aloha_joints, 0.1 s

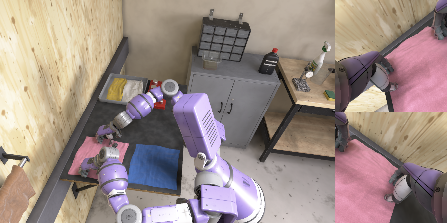R joints -24 139 51 100 75 -51 68, 623 -188 919, 1 0 -100, 100 -5 1, 37, tips 15 21 125, 21 73 126, 4 73 125, -13 73 122. L joints 124 21 -84 87 56 -80 65, 633 4 919, 1 0 -100, -100 5 -1, 37, tips 15 -21 124, 21 -72 125, 4 -73 125, -13 -73 121. Torso joints 313. Base. Camera 294 620 1980, 0 -73 -69, -99 -9 9
[2.159, 0.360, -1.458, 1.524, 0.976, -1.393, 1.131, 0.38, 0.015, -0.021, 0.124, 0.021, -0.072, 0.125, 0.004, -0.073, 0.125, -0.013, -0.073, 0.121, -0.418, 2.426, 0.889, 1.741, 1.307, -0.884, 1.191, 0.38, 0.015, 0.021, 0.125, 0.021, 0.073, 0.126, 0.004, 0.073, 0.125, -0.013, 0.073, 0.122, 0.313, 0.000, 0.000, 0.000]

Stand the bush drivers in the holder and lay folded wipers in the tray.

[2.154, 0.361, -1.460, 1.525, 0.972, -1.390, 1.133, 0.38, 0.015, -0.020, 0.124, 0.021, -0.072, 0.125, 0.004, -0.073, 0.125, -0.013, -0.073, 0.121, -0.424, 2.426, 0.886, 1.741, 1.299, -0.880, 1.197, 0.38, 0.015, 0.021, 0.125, 0.021, 0.073, 0.126, 0.004, 0.073, 0.125, -0.013, 0.073, 0.122, 0.313, 0.000, 0.000, 0.000]
